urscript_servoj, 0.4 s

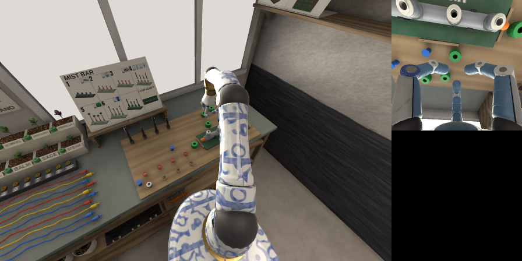R joints 23 54 11 59 -9 68 -92, 635 -181 882, -1 0 -100, 19 98 0, 33, tips 0 -25 133, 21 12 133, -21 12 132. Torso joints 493. Base. Camera 14 125 1515, 62 -22 -75, -34 -94 0
servoj([0.3982, 0.9373, 0.1889, 1.0373, -0.1620, 1.1861, -1.5989])
rq_move(196)
set_thumb([0.000, -0.025, 0.133])
set_index([0.021, 0.012, 0.133])
set_middle([-0.021, 0.012, 0.132])
set_torso([0.493])
set_base([0.000, 0.000, 0.0000])

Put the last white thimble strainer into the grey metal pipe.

servoj([0.4013, 0.9329, 0.1889, 1.0438, -0.1618, 1.1833, -1.6007])
set_index([0.021, 0.013, 0.133])
set_base([0.048, 0.042, 0.1703])
